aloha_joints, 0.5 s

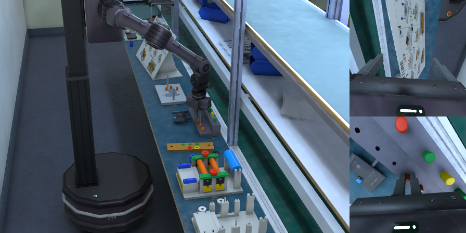R joints 83 60 -123 88 -51 -2 68, 437 -384 35, 0 0 -100, 77 -64 0, 11. L joints 149 69 -144 120 -84 17 -142, 391 347 316, 0 0 -100, -100 8 0, 110. Torso joints 778. Base. Camera -98 -2500 1238, 17 86 -48, 98 -20 0
[2.603, 1.207, -2.512, 2.094, -1.463, 0.296, -2.485, 1.00, 1.453, 1.054, -2.144, 1.533, -0.887, -0.038, 1.178, 0.10, 0.778, 0.000, 0.000, 0.000]

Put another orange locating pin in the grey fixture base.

[2.603, 1.208, -2.513, 2.093, -1.464, 0.295, -2.486, 1.00, 1.505, 1.076, -2.102, 1.645, -0.979, -0.077, 1.251, 0.00, 0.778, 0.000, 0.000, 0.000]
